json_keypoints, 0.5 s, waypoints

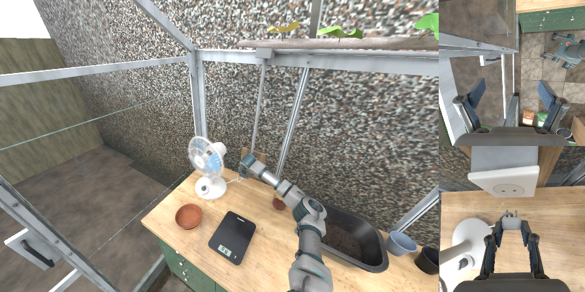R 591 -571 135, 39 -32 -86, -85 -49 -21, 35. L 524 320 487, 26 -12 -96, -91 -37 -20, 96. Base. Head -33 33. Camera 74 -52 821, 70 -46 -55, -55 -84 0
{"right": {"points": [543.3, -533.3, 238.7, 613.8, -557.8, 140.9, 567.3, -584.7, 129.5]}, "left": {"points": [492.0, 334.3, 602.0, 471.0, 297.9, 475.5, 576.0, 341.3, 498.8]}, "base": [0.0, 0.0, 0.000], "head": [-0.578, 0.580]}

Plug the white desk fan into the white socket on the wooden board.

{"right": {"points": [541.0, -539.7, 258.5, 610.5, -539.2, 158.0, 570.1, -548.5, 140.2]}, "left": {"points": [491.7, 334.7, 602.0, 470.7, 298.0, 475.6, 575.7, 341.5, 498.8]}, "head": [-0.575, 0.580]}
